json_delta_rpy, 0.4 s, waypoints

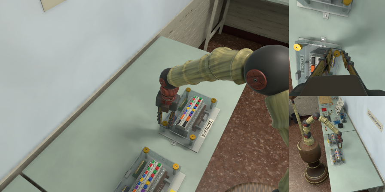R 472 -321 85, 1 0 -100, 100 1 1, 33. Base. Camera 349 320 975, 22 -63 -74, -94 -33 0

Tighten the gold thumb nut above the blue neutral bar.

{"arm": {"position": {"x": -0.1, "y": 0.7, "z": 0.3}, "rotation": {"roll": -0.3, "pitch": 0.2, "yaw": 42.1}, "grip": 0.11}, "base": {"forward": 0.0, "left": 0.2, "turn_left": 0.0}}
